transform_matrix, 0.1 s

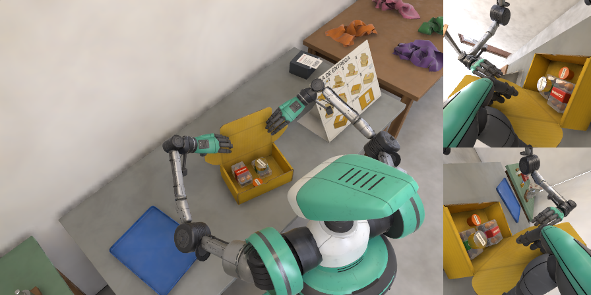R 590 -145 202, 33 37 -87, -43 88 21, 96, tips 16 -13 123, 21 100 126, 4 104 126, -13 103 122, -27 99 105. L 590 142 202, 34 -37 -87, 43 88 -21, 96, tips 16 12 123, 21 -99 126, 4 -104 125, -12 -102 122, -28 -101 104. Base. Camera -280 434 1378, 59 -21 -78, -42 -90 -7
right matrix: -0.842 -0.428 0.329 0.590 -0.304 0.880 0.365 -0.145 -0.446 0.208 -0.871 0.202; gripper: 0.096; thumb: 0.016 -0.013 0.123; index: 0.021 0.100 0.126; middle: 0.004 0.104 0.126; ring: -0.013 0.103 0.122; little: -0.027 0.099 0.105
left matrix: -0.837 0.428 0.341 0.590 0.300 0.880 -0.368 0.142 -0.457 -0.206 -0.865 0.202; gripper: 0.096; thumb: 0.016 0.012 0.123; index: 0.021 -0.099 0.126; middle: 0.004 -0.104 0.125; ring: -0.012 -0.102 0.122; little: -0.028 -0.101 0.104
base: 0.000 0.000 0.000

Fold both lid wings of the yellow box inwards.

right matrix: -0.858 -0.400 0.322 0.582 -0.280 0.890 0.361 -0.139 -0.431 0.220 -0.875 0.202; gripper: 0.064; thumb: 0.016 0.021 0.127; index: 0.021 0.090 0.128; middle: 0.004 0.097 0.126; ring: -0.013 0.100 0.122; little: -0.027 0.100 0.105
left matrix: -0.849 0.403 0.342 0.583 0.277 0.891 -0.361 0.135 -0.450 -0.211 -0.868 0.202; gripper: 0.066; thumb: 0.015 -0.015 0.128; index: 0.021 -0.087 0.128; middle: 0.004 -0.098 0.126; ring: -0.012 -0.097 0.122; little: -0.028 -0.098 0.106
